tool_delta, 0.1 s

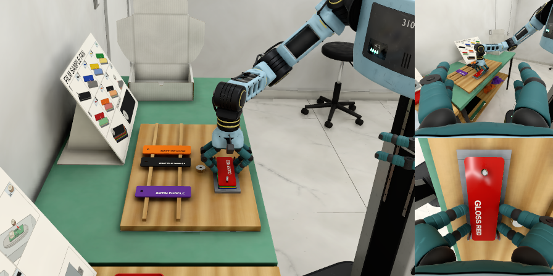R 73 688 1065, 0 100 0, -100 0 -5, 45, tips 19 -31 114, 19 30 114, -19 31 115, -19 -30 114. L 380 405 751, -63 7 77, 78 7 63, 112, tips 19 66 131, 19 -66 131, -19 -66 131, -19 66 131. Base. Camera 719, 2 48 88, 100 -3 0

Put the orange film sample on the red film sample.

R500501493500501501501t500501500i500500500m500500500r500500500 B500500500
